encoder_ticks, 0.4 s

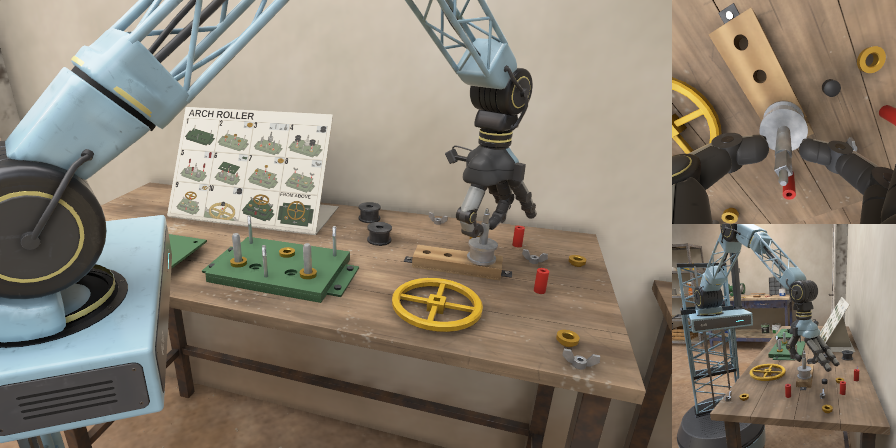R joints -17 45 4 86 -4 49 -2, 774 257 93, 0 0 -100, 90 43 0, 28, tips 0 -27 158, 30 125 157, 0 25 160, -30 124 157. Torso joints 497. Base. Camera 244 -537 510, 24 88 -40, 96 -27 -1
1853,2558,2094,3030,2001,2604,2021,28,0,-27,158,30,125,157,0,25,160,-30,124,157,497,0,0,2048

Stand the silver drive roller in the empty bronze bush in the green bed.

1853,2557,2094,3032,2001,2603,2021,19,0,-22,158,30,124,158,0,20,160,-30,124,158,497,0,0,2048
